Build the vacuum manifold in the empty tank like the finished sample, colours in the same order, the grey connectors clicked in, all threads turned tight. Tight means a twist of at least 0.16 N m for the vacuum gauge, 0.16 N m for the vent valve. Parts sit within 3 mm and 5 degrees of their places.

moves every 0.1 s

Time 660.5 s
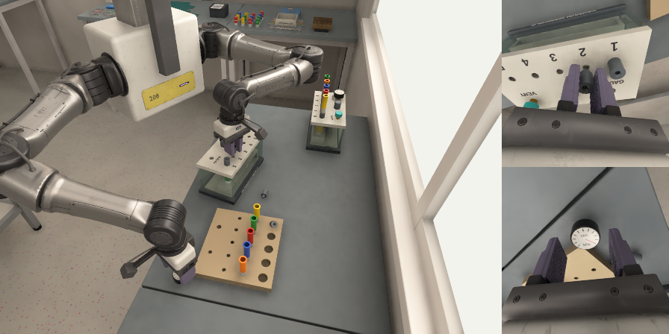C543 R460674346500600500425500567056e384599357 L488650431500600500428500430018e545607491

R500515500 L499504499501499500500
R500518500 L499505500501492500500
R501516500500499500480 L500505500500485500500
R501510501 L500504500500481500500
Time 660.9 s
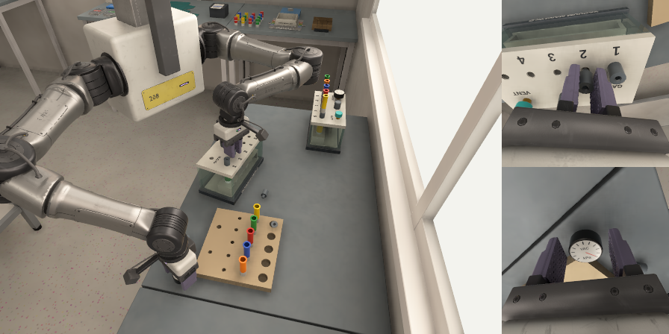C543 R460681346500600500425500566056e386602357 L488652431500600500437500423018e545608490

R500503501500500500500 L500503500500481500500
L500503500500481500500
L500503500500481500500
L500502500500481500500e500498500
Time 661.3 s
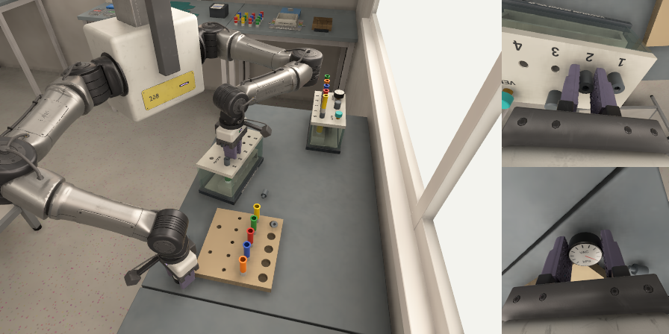C543 R460682346500600500425500566039e386602357 L488653431500600500461500408018e545609490

L500501500500482500500
L500501500500489500500
hold
L500500500
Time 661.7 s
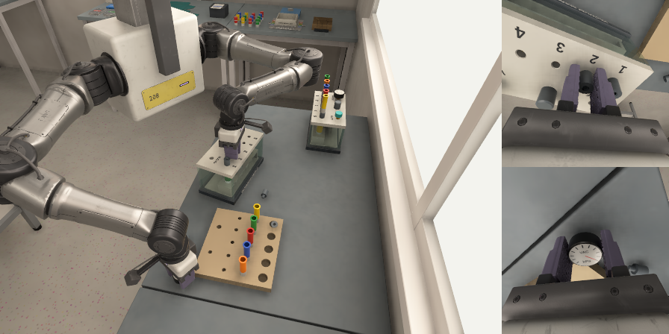C543 R460682346500600500425500566039e386602357 L488653431499600500477500403018e545609490

hold
hold
L500503500
L500507500
L500510500
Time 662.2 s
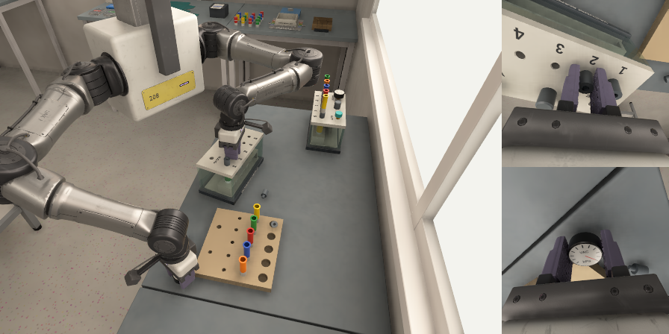C543 R460682346500600500425500566039e386602357 L488654431499600500477500403018e545609490

L500513500
L500516500
L500519500
hold
L500517500
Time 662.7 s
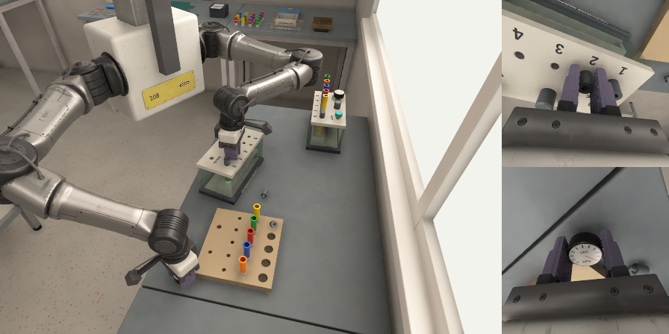C543 R460682346500600500425500566039e386602357 L488654431499600500477500403018e545610490

L500512500
L500506500
L500503500
L500500500
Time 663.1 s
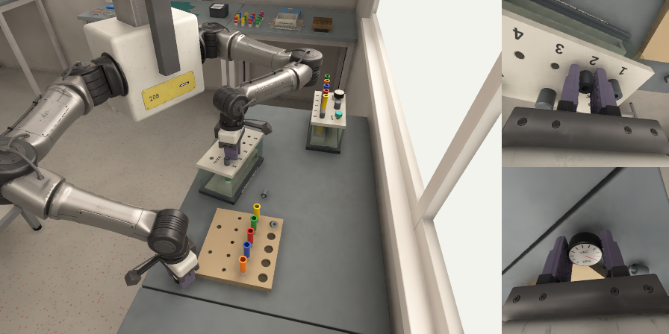C543 R460682346500600500425500566039e386602357 L488654431500600500477500403018e545610490

L500499500
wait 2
L500499500500500500510
L500499500500500500508
hold
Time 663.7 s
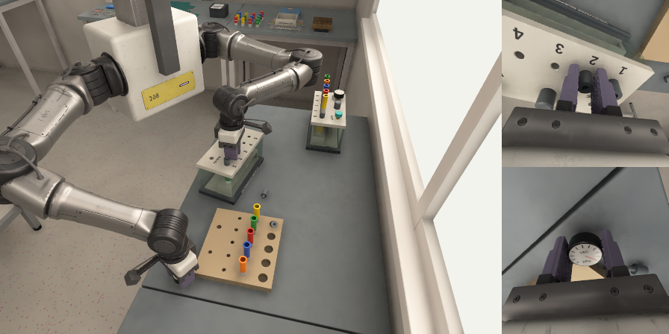C543 R460682346500600500425500566039e386602357 L488654431500600500477500403024e545610490

hold
hold
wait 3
R501490504 L500490500
R502479510500498500500 L502478501
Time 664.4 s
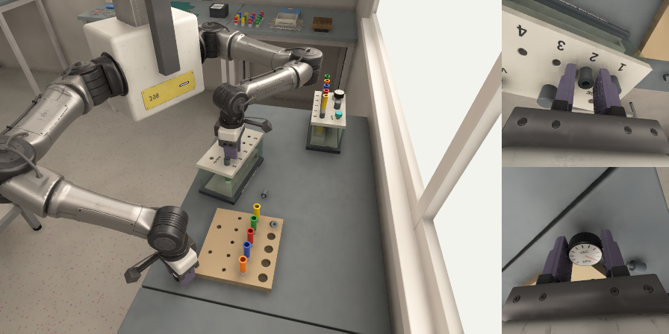C543 R460679348500600500425500566039e386602357 L488651431500600500477500403026e545609490

R504475520500489500500 L511472503
R505478529500480500500 L522473507
R506482536500473500500e501489501 L538475513
R506484538500469500500e504489501 L551478517
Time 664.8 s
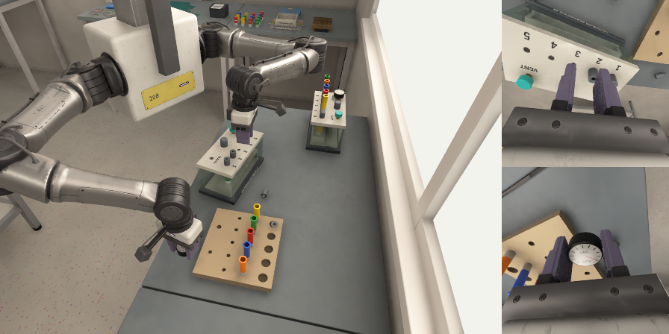C543 R462670360500600499408501539039e385597357 L500640435500600500477500403026e548602498

R506485538501468500500e506491501 L557480518
R506485537501469500500e508492501 L558481518
R506486537500469500500e510492501 L558482518
R506486537500468500500e513490502 L558482518
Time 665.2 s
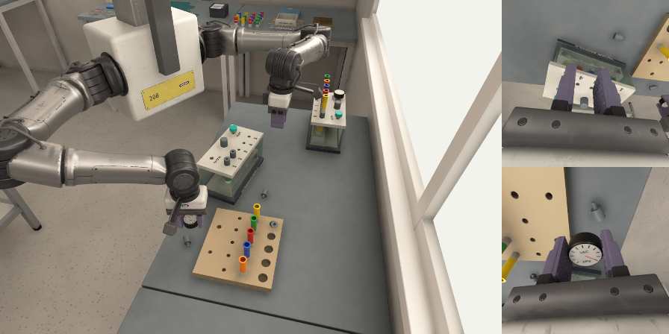C543 R464663377501600500400501492039e388593357 L525631444499600500477500403026e555599516

R506486538500468501500 L556482519
R506485537500469501500 L553483518e504492529
R506486537500469500500 L541487513
R506486537501469500500 L528492508
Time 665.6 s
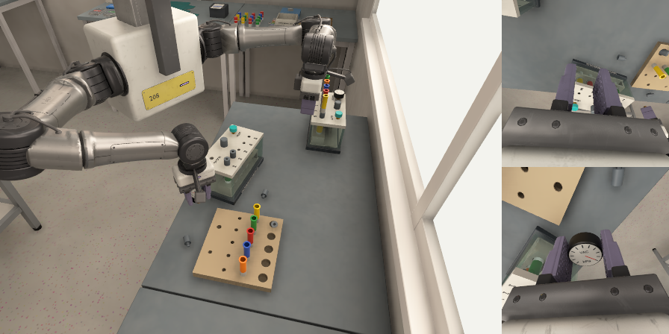C543 R467657393500600500415500448039e395589359 L545625451499600500477500403026e557597529

R505486537500469500500 L513497504
R506485537500468500500 L504499501
R506486537500468500500e524487507
R506486538500469500500
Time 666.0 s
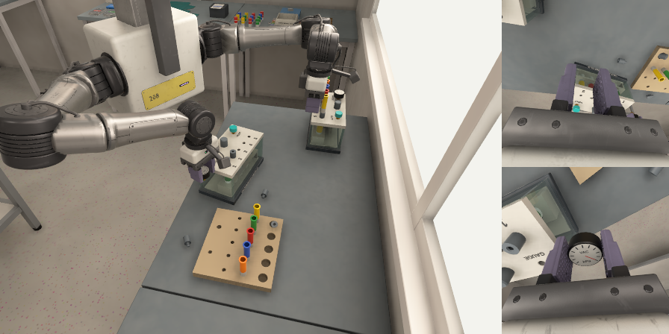C543 R469651409501600499449500414039e404585361 L547624451500600500477500403026e557596530

R506486538500469500500
R506487537501469500500
R506490536501471501500
R505495532500474500500e527495511
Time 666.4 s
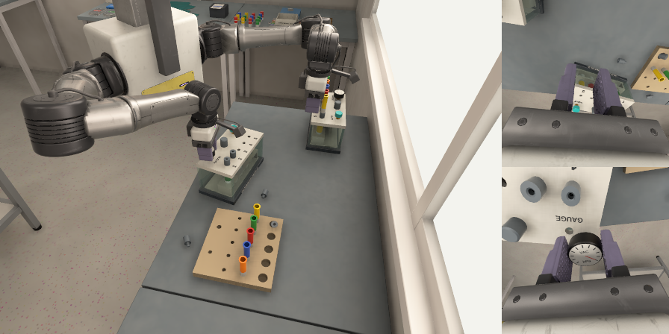C543 R471646425500600500491500400039e416581365 L547624451500600500477500403026e557596530

R504504521500481500500e520499508
R502509510500488500500
R500508503
hold
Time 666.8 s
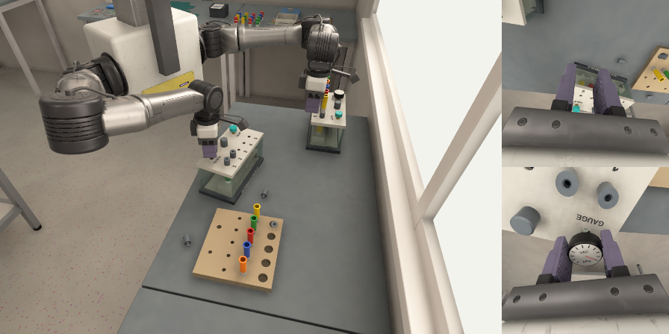C543 R472649429500600500506500400039e422582368 L547624451500600500477500403026e557596530

R500500500
hold
R500500500
R500502500
R500504500500502500500
R500504500500514500500
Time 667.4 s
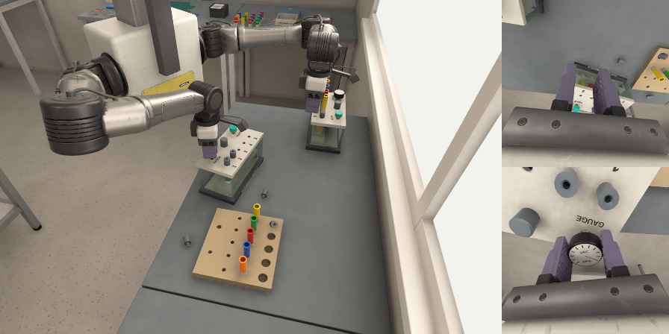C543 R472650429500600500505500400039e422582368 L547624451500600500477500403026e557596530

R500504500500529500500
R500503500500542500500e501497501
R500503500500550500500
R501502500500553500500e501493502
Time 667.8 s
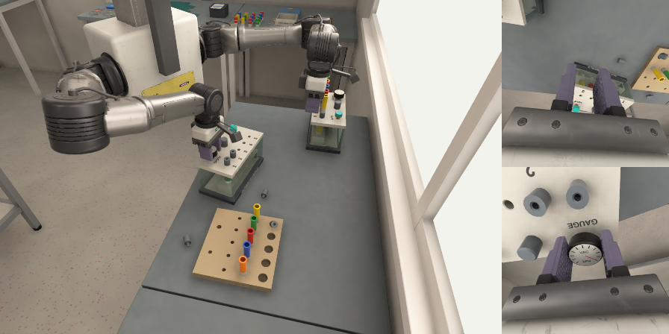C543 R472651429500600500450500413039e423582368 L547624451500600500477500403026e557596530

R501502500500554500500
R500501500500555500500
R500501500500556500500e501495502
R500501500500556500500
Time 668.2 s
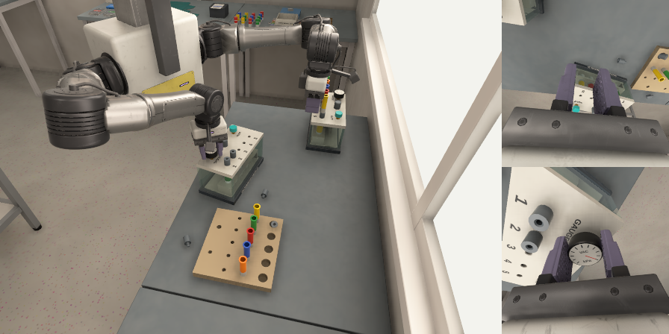C543 R472651429500600500403500477039e423579369 L547624451500600500477500403026e557596530

R500501500500556500500e502493504
R500501500500556500500
R500501500500555500500
R500501500500555500500e501494503
